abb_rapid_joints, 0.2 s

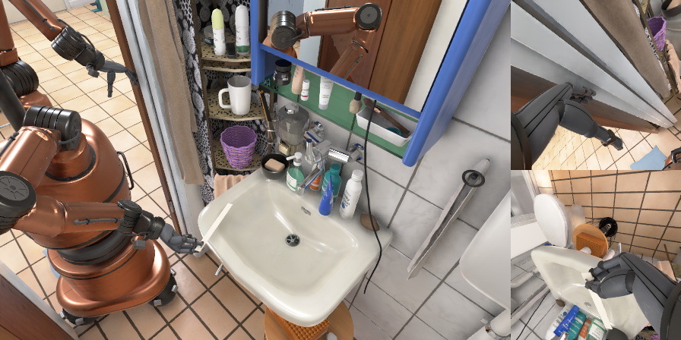R joints -46 -58 -126 135 -22 -48 123, 165 -587 882, 66 -75 8, 2 -8 -100, 0, tips 13 36 103, 21 44 105, 6 44 105, -8 34 51. L joints -52 12 1 141 -72 43 109, 296 -24 1076, 0 0 -100, -100 0 0, 81, tips 13 10 103, 18 -89 104, 3 -89 105, -11 -90 102. Torso joints 147. Camera -77 -1059 1680, 49 51 -71, 71 -70 0
T_ROB_R: MoveAbsJ [-46.2,-58.4,-126.3,135.0,-21.9,-48.3,123.0], vmax, fine, tool0;
T_ROB_R: g_MoveTo 0.0;
T_ROB_R: Set_thumb [13.2,35.5,103.5];
T_ROB_R: Set_index [21.5,43.7,104.7];
T_ROB_R: Set_middle [5.7,43.9,104.8];
T_ROB_R: Set_ring [-8.4,34.1,50.8];
T_ROB_L: MoveAbsJ [-52.5,12.5,1.3,140.7,-71.6,43.3,108.5], vmax, fine, tool0;
T_ROB_L: g_MoveTo 80.6;
T_ROB_L: Set_thumb [12.6,10.3,103.3];
T_ROB_L: Set_index [17.8,-89.0,104.3];
T_ROB_L: Set_middle [3.3,-89.5,105.3];
T_ROB_L: Set_ring [-10.6,-90.1,102.1];
Set_torso [146.6];

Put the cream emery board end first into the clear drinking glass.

T_ROB_R: MoveAbsJ [-38.8,-57.3,-120.0,134.0,-40.3,-38.5,125.4], vmax, fine, tool0;
T_ROB_R: Set_thumb [17.0,65.0,86.4];
T_ROB_R: Set_index [15.5,28.5,96.9];
T_ROB_R: Set_middle [3.4,28.0,94.9];
T_ROB_R: Set_ring [-8.4,34.2,48.8];
T_ROB_L: MoveAbsJ [-52.5,12.6,1.3,140.7,-71.7,43.3,108.7], vmax, fine, tool0;
